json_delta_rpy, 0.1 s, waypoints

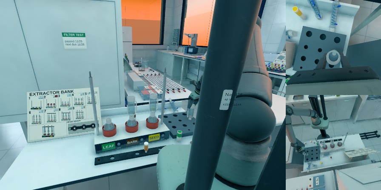R 620 -80 136, 29 19 -94, 54 -84 0, 41. Base. Camera -281 272 569, 93 0 -36, 0 -100 1

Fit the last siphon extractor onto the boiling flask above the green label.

{"arm": {"position": {"x": -3.5, "y": 0.7, "z": 38.8}, "grip": 0.27}, "base": {"forward": 0.1, "left": 0.0, "turn_left": 0.0}}
